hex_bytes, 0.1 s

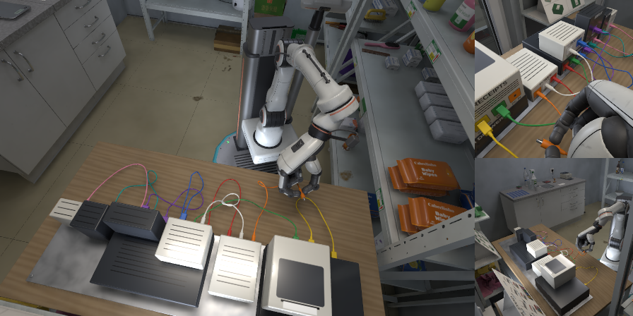R 237 659 322, 30 86 -41, -95 25 -16, 0, tips 25 53 155, 27 77 157, 9 64 89, -14 61 80, -31 59 72. Base. Camera 810, 5 82 57, 100 -5 0

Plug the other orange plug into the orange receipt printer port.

85F86A81F7BF82E8CFFF1800800800800800800800800800800800800800800800800800800
